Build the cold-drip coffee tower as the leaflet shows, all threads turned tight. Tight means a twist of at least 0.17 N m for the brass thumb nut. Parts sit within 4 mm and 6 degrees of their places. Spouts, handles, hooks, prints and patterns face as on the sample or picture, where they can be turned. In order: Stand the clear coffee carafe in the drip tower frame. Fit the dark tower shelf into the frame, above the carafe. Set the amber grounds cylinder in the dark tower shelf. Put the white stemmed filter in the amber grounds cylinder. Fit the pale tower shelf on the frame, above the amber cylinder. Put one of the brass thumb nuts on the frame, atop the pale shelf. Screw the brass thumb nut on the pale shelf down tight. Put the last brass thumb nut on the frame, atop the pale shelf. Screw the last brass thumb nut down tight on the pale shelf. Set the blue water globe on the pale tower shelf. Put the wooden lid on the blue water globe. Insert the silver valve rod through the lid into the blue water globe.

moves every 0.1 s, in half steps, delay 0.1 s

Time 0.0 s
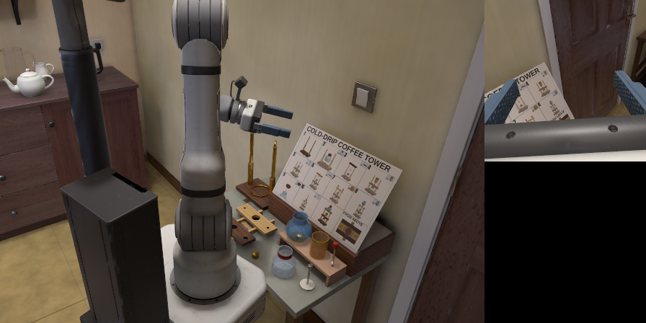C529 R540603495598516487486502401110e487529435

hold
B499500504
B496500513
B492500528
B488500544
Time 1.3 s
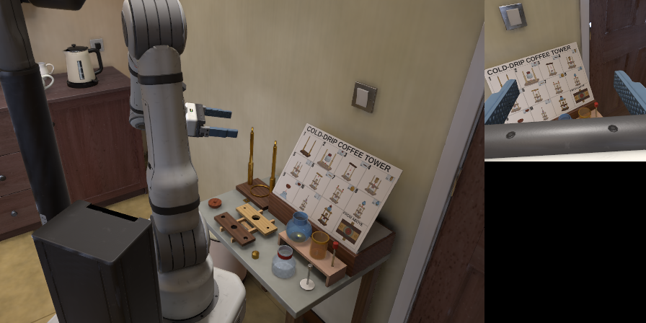C529 R495603492596516523523502403110e467529418

B481498606
B483497596
B486498582
B490497567
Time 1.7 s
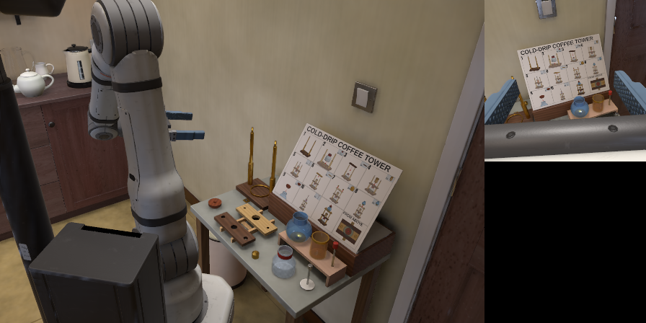C529 R474603488590516540540502408110e461529411

R502502503 B492496546
R508498497500502500500 B496496529
B501496522
R498502504 B508496522
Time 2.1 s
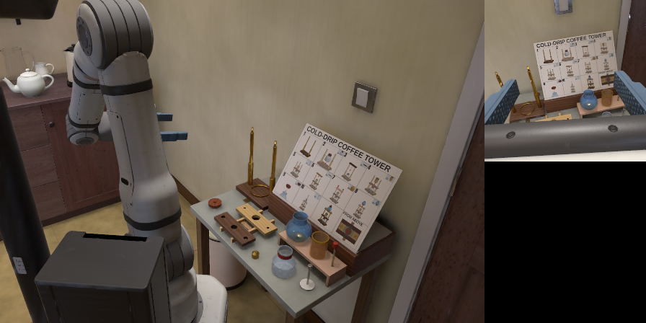C529 R464603486587516547548502412110e457529407

B515496530
B522496542
B529497556
B535498571
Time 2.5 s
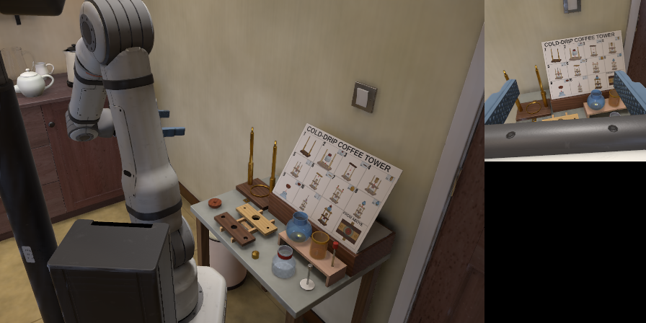C529 R461603494585516549550502413110e456529414

R498500501 B540500584
B546502594
B551504600
B554505604
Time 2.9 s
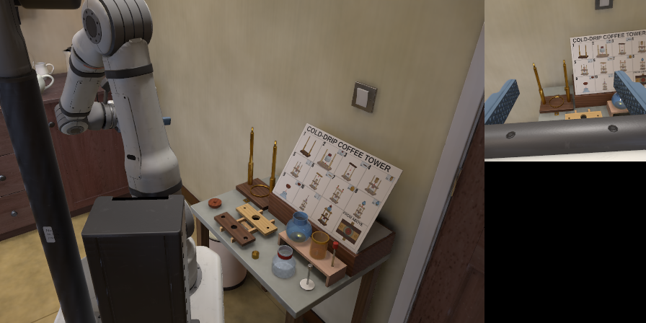C529 R445603509578516561561502421110e452529428

B556506605
B557508605
R497500499 B557510602
B555510598
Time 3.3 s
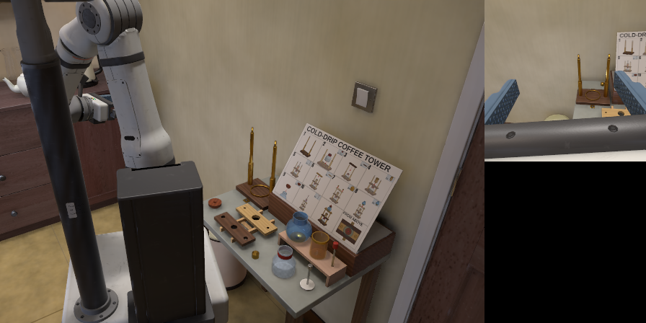C529 R419603525564516575576502435110e442529447

B553512592
B553515578
B546513563
R506500501 B539510551
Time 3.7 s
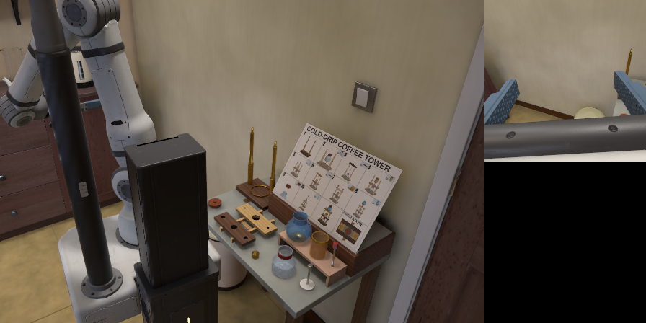C529 R385604534543516589590501456110e428529463

B535514534
B529515526
B523514522
B517516513
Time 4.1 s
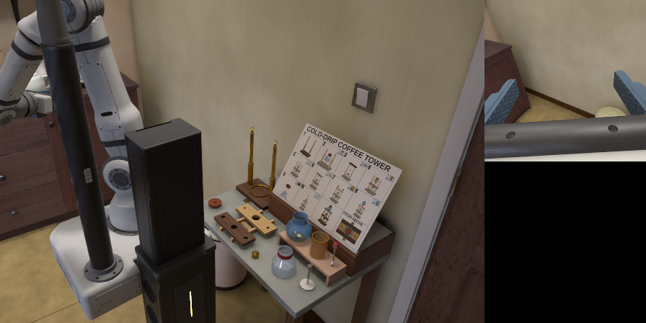C529 R367603537531516594595501469110e417529473

R501500502 B511517504
hold
hold
hold
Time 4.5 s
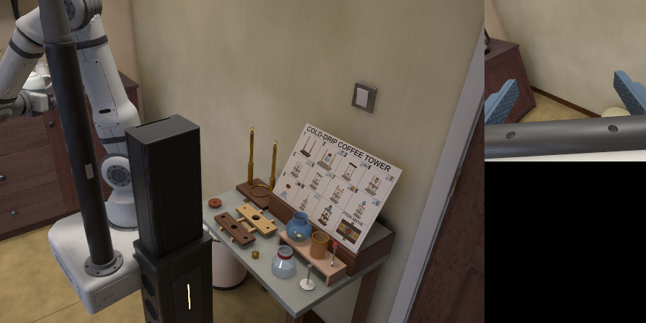C529 R364603539529516594596502471110e414529477

hold
hold
R500500500
hold
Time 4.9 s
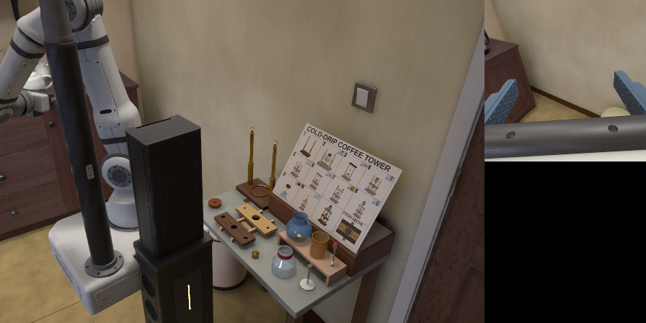C529 R364603538529516594596502471110e414529476

hold
hold
hold
R511502498500500500460 B500500500
R523508502500500500460
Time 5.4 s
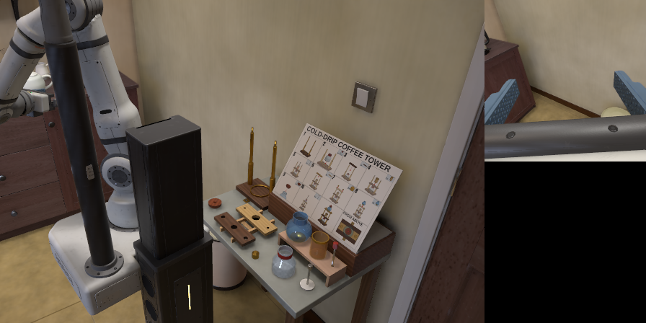C529 R365603538529516594596502470110e415529476

R537518514500502500460
R546528535498504501462
R549540556494510501500
R552546571492518503500
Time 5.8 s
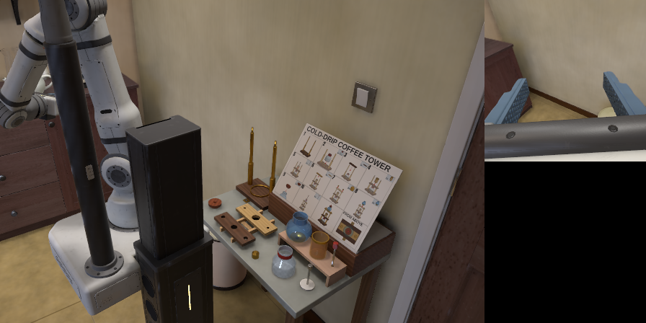C529 R372608543531517594595502469081e416529477

R554552575490526504500
R559552572489530505500
R574552555488532507500
R587552540488532507500
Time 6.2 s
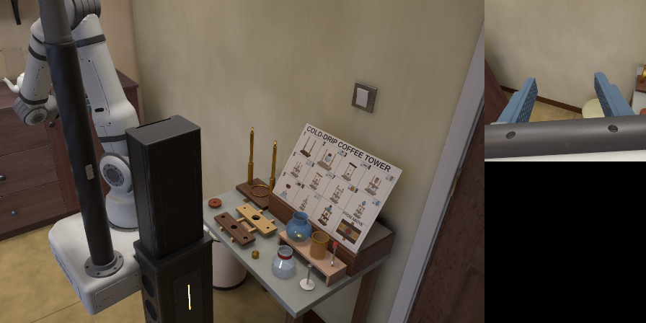C529 R385619559548525584587501451066e410530484

R594550526488532507500
R598548517488534510500
R602546509489534512500
R604544504489532509500
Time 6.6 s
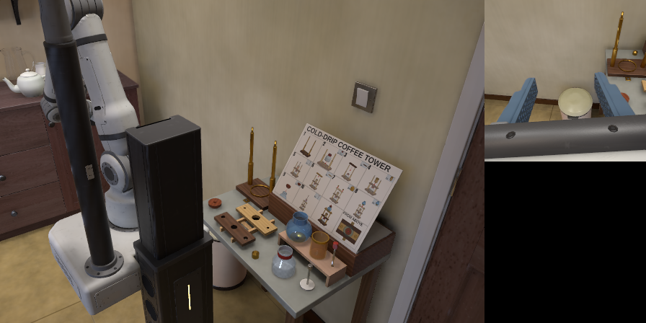C529 R406630565564536568572502431066e409531492

R602542497492532510500
R601542496492534510500
R602542493491534513500
R602542490491532513500
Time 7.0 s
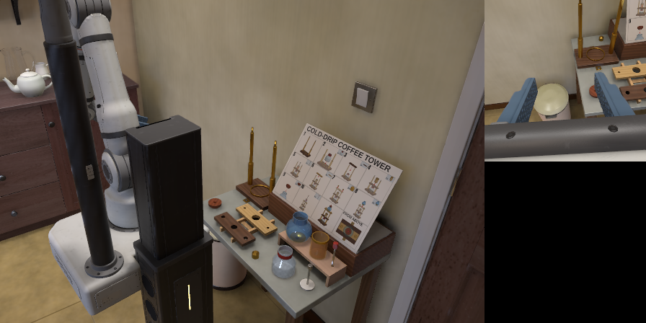C529 R428639565575545548553501415066e412532499

R600540487493532511500
R599538485496532512500
R598538483496532512500
R599538478497534514500
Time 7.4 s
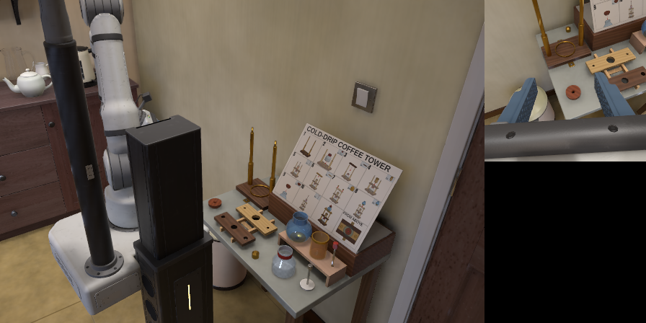C529 R450648562580554527531501405066e418533506

R597538474497534514500
R595538471497532514500
R595536467499532513500
R594536462499532513500
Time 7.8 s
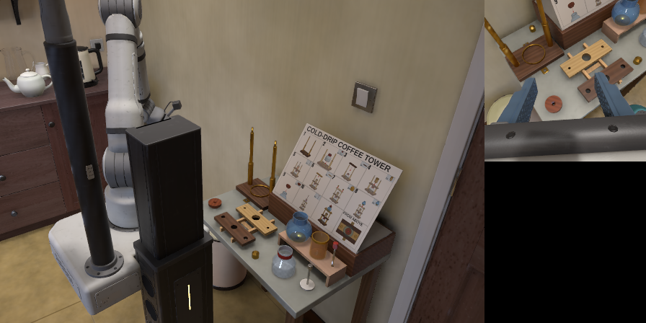C529 R472657556577563506507501400066e428535513

R591536457501532513500
R588534452501532513500
R584532445501532513500
R581530440503532512500
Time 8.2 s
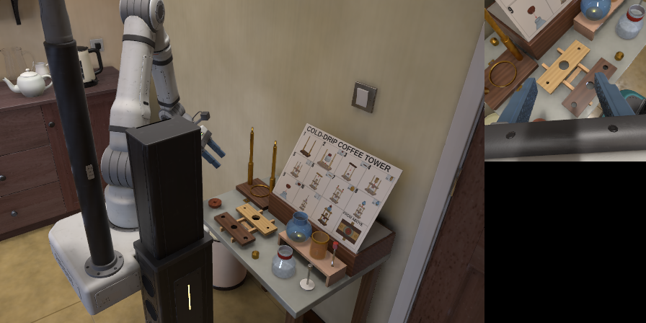C529 R494665545568572486480500402066e444538518

R578530432503532512500
R573528428505532511500
R568524424504530510500
R562522419503524508500
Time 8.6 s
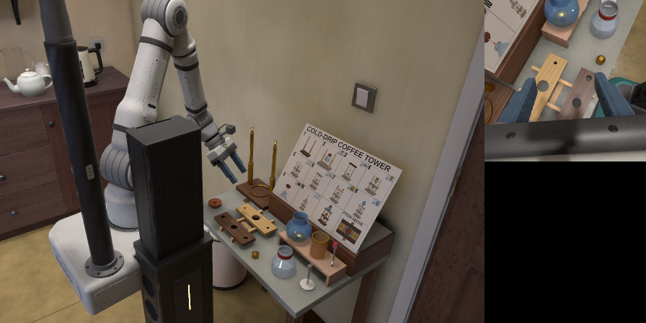C529 R508671531558577474459500409066e455539516

R560522415503518505500
R556520413502510503500
R556522413501504502500
R556524413
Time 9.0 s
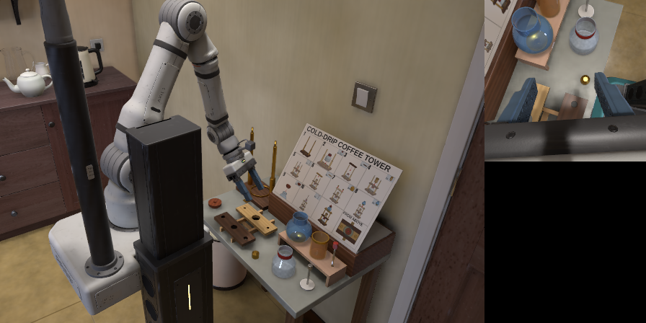C529 R521676512551580470449500414066e467541510

R556530416
R555536418
R554544424
R551552430
